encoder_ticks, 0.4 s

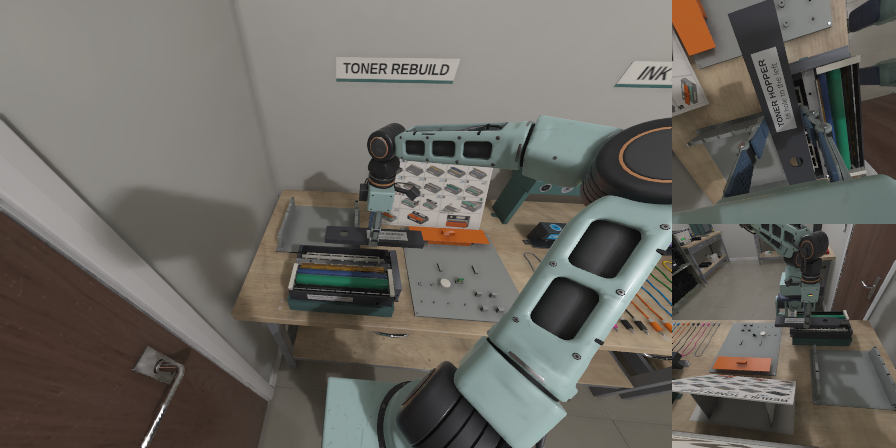R joints 48 50 84 108 -53 74 -37, 471 67 1065, -1 0 -100, -100 1 1, 55. Torso joints 420. Base. Camera 1 142 1560, 71 6 -70, 8 -100 0
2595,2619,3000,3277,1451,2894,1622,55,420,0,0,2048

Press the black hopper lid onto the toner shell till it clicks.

2480,2599,2989,3272,1472,2885,1715,46,421,0,0,2048
